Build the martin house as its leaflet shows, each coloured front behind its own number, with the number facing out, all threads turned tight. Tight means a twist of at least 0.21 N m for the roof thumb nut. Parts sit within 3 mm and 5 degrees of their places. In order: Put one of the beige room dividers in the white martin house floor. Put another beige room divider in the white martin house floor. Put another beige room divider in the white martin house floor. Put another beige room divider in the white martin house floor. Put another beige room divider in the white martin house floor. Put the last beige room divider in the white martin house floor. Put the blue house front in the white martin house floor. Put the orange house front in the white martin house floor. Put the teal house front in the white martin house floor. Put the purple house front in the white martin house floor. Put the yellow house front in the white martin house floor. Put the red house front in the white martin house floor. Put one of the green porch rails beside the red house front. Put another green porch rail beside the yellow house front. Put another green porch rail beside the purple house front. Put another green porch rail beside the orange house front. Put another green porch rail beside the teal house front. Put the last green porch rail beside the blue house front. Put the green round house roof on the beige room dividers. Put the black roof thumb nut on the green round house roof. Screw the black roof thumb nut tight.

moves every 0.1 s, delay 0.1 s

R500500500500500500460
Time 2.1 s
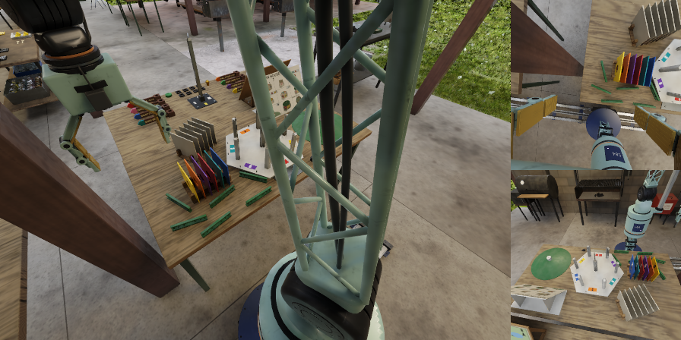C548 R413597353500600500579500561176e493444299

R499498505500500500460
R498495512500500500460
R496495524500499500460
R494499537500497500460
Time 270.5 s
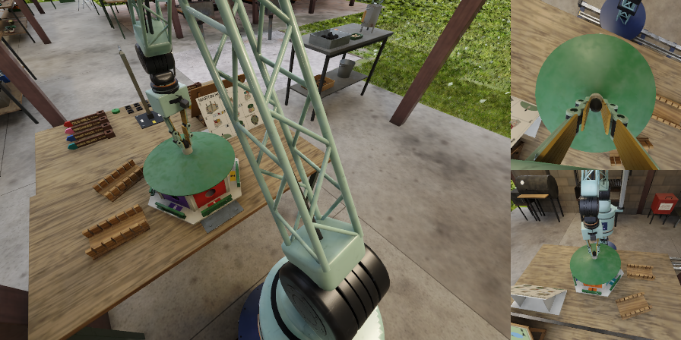C548 R421640417500600500439500421028e472471352

hold
R500499500500498500500
R500499500500485500500
R500500500500469500500
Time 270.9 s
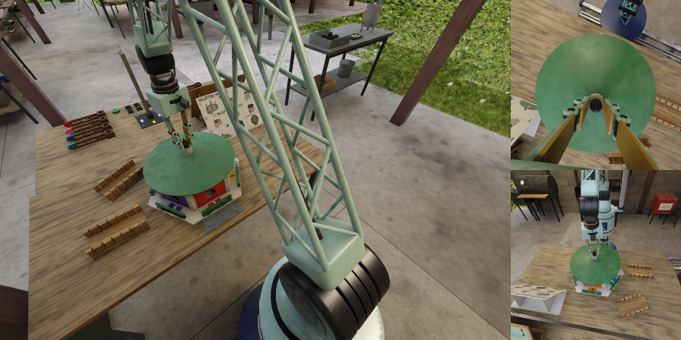C548 R421640417500600500442500418036e472471352

R500500500500462500500
R500500500500461500500
R500500500500461500500
R500500500500461500500
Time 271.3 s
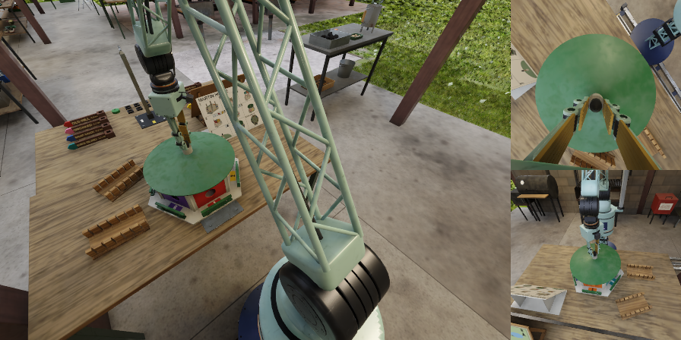C548 R421640417500600500496500400036e472471352

R500500500500461500500
R500500500500461500500
R500500500500461500500
R500500500500461500500
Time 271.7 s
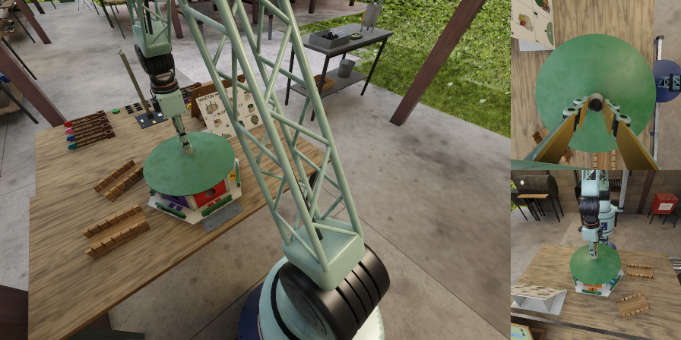C548 R421640417500600500554500416036e472471351

R500500500500461500500
R500500500500461500500
R500500500500462500500
R500500500500462500500
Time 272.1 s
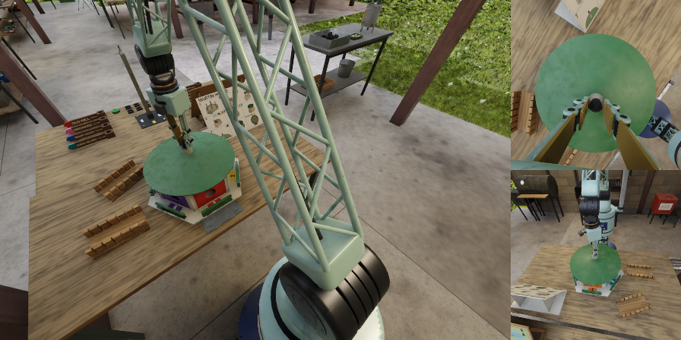C548 R421640417500600500592500461036e472471351

R500500501500461500500
R500500500500461500500
R500500500499461500500
R500500500500461500500
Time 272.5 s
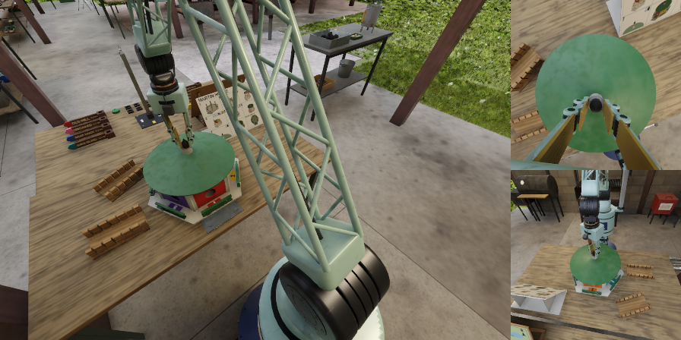C548 R421640417500600500598500520036e472471351

R500500500500461500500
R500500499500461500500
R500501501500465500500
R500500500500480500500
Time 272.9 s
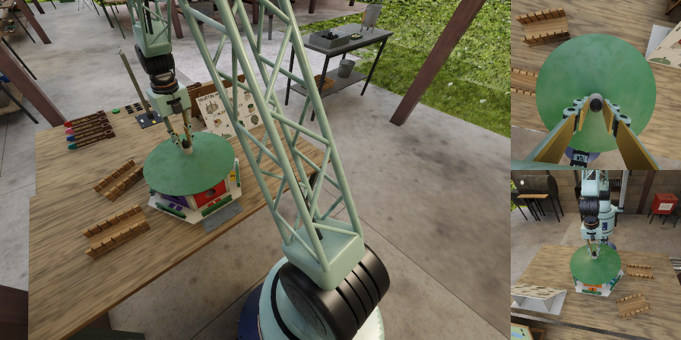C548 R421640417500600500570500572036e472471351

R500499500500494500500
R500500500
R500501500500501500463
hold
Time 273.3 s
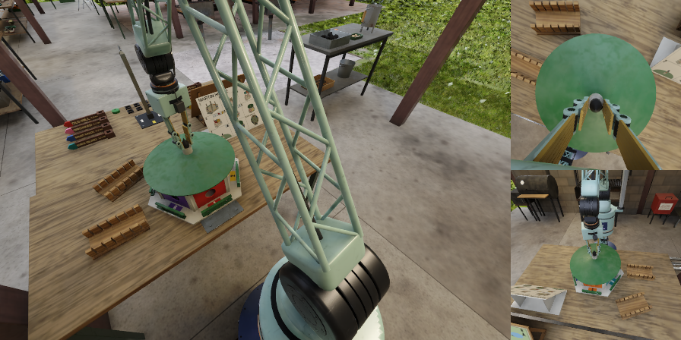C548 R421640417500600500561500579036e472471351

R500499500500500500500
hold
hold
hold
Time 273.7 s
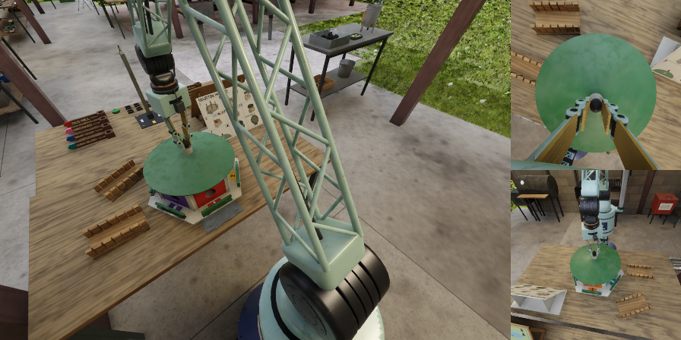C548 R421640417500600500561500579028e472471351

R500499500500504500500
R500499500500519500500
R500499500500533500500
R500500500500538500500
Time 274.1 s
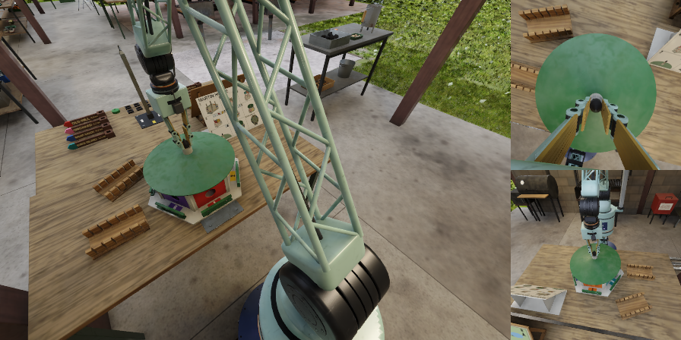C548 R421640417500600500576500566028e472471351

R500500500500539500500
R500500500500540500500
R500500500500540500500
R500500500500539500500
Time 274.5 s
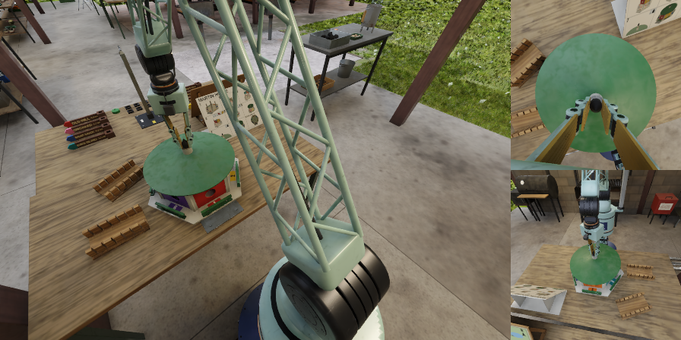C548 R421640417500600500600500503028e472471352

R500500500500539500500
R500500500500539500500
R500500500500539500500
R500500500500539500500
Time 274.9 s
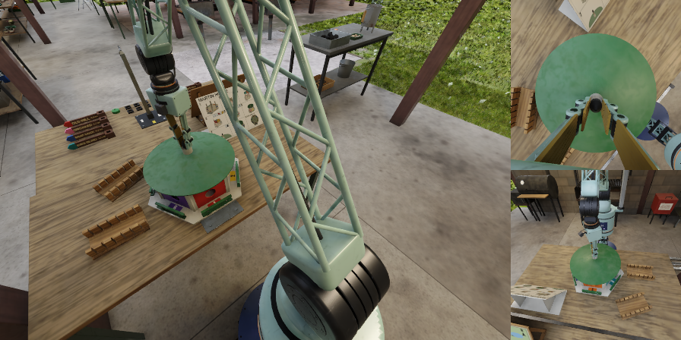C548 R421640417500600500588500452028e472471352

R500500500500539500500
R500500500500538500500
R500500500500530500500
R499500500500521500500
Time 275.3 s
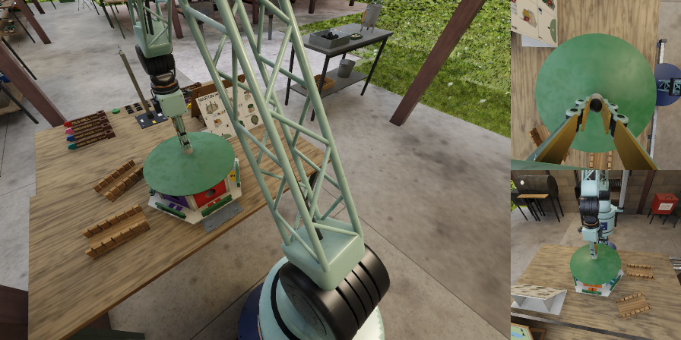C548 R421640417500600500547500412028e472471351

R499500500500518500500
R500500500500518500500
R500499501500518500500
R500499501500516500500
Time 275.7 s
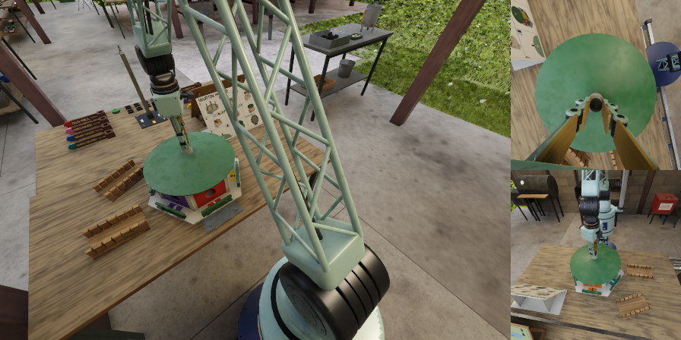C548 R421640417500600500520500402028e472471351

R500499500500510500500
hold
hold
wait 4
R500498501500506500500
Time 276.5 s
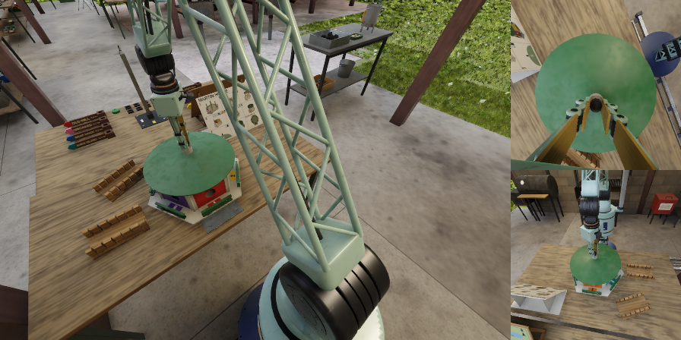C548 R421640417500600500509500400027e472471351

R500498501500510500500
R500498501500507500500
hold
R500498500500502500500
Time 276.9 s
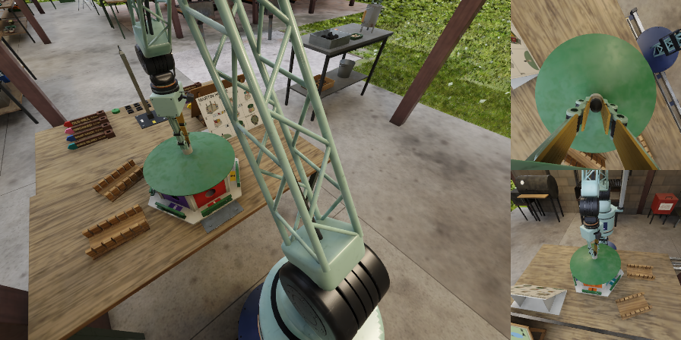C548 R421640417500600500501500400027e472471352

hold
R500498501500502500516
hold
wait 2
R500500499
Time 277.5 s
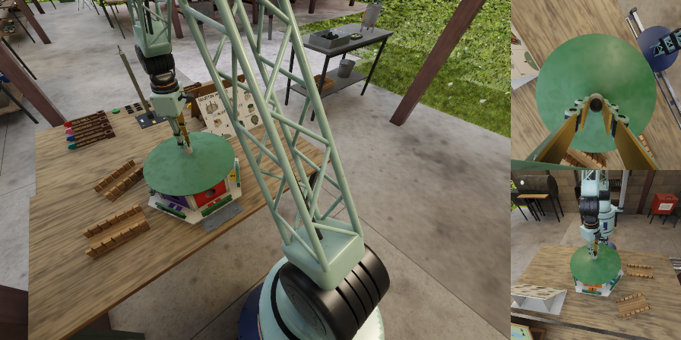C548 R421639417500600500500500400038e472471351

hold
hold
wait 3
R500501500
hold
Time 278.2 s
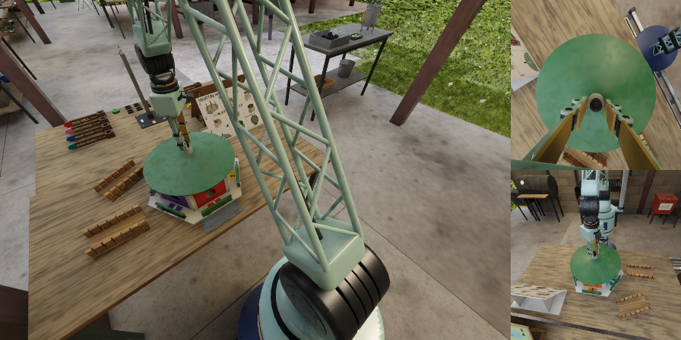C548 R421639417500600500499500400043e472471351

R500501500
hold
hold
R500492500500500500526
R501482499
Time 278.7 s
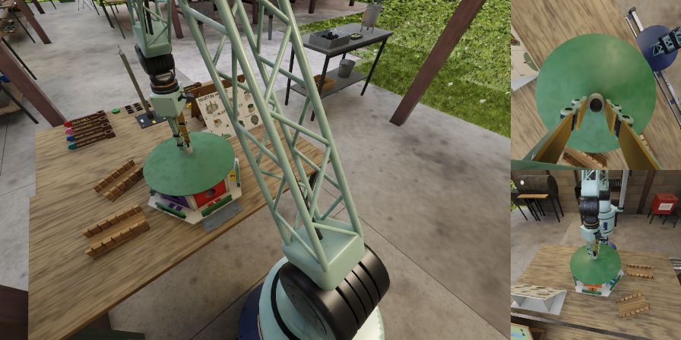C548 R421640417500600500499500400043e472471352

R504472496
R506467492
R510465487
R513467483
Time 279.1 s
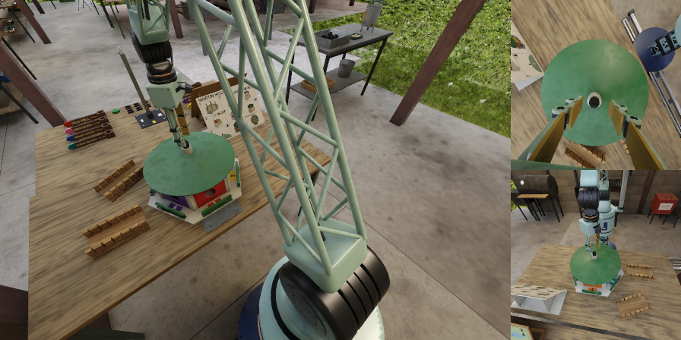C548 R422629415500600500499500400070e477466345

R517472479
R519477475
R518483476
R515488480
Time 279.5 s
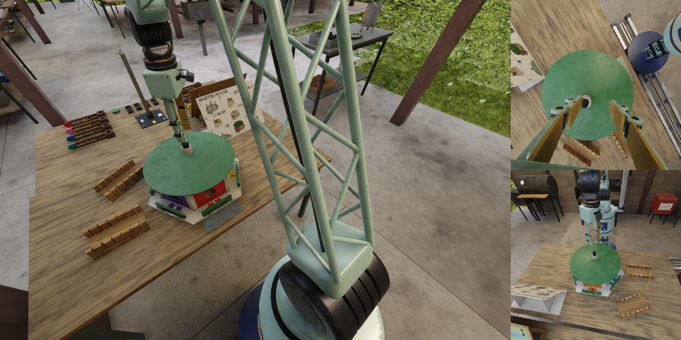C548 R429616406499600501499501400069e486457333

R511494486
R507497492
R503499497
hold
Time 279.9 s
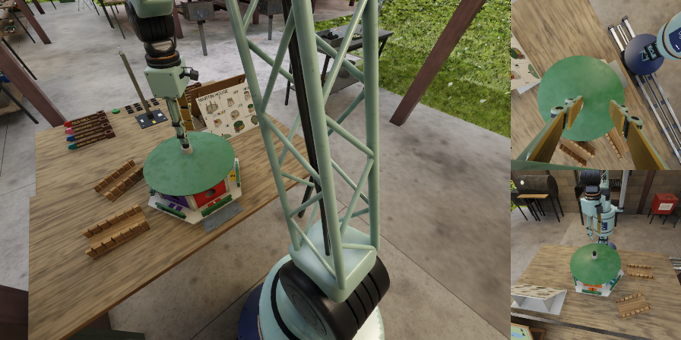C548 R435612400499600501499501400069e491453327

hold
hold
hold
hold
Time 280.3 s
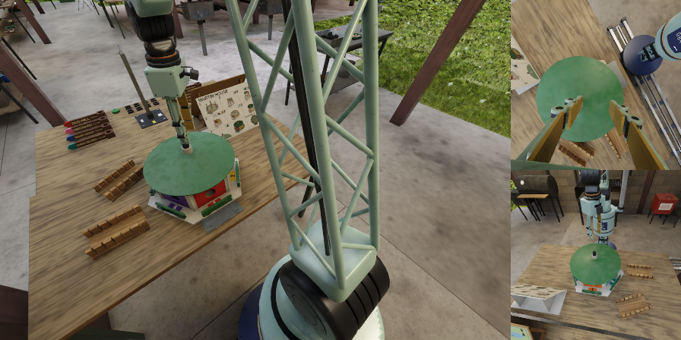C548 R435612400500600500499500400069e490453327

hold
hold
hold
hold
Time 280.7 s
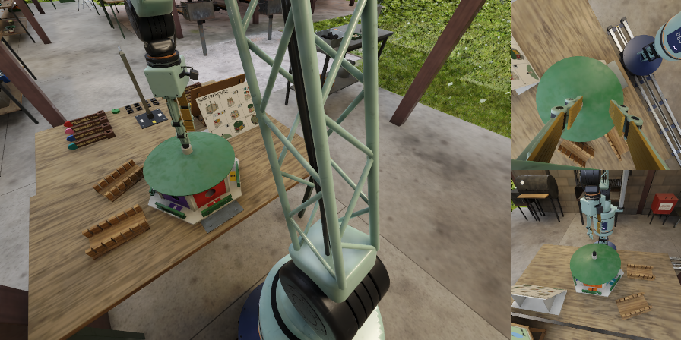C548 R435612400500600500499500400069e490453327

hold
hold
hold
hold
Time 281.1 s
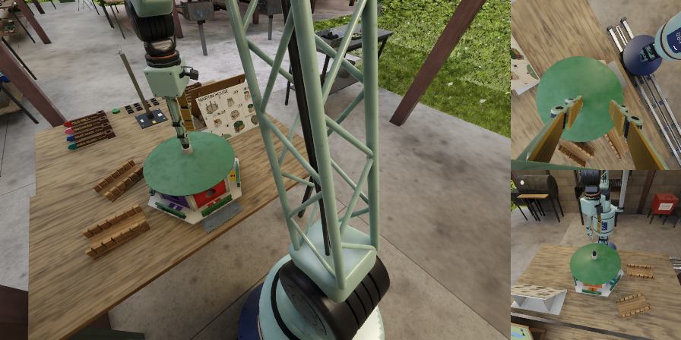C548 R435612400500600500499500400069e490453327

done
